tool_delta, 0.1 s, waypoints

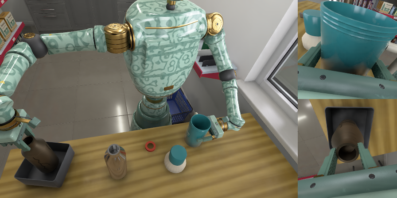R -411 583 307, 1 100 1, 16 1 -99, 45. L 274 728 464, -97 18 -18, -19 0 98, 93. Base. Camera 817, 4 73 68, 100 -5 0

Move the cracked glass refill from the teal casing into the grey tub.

R500499513500500500496 L500500500500500500494 B500500500
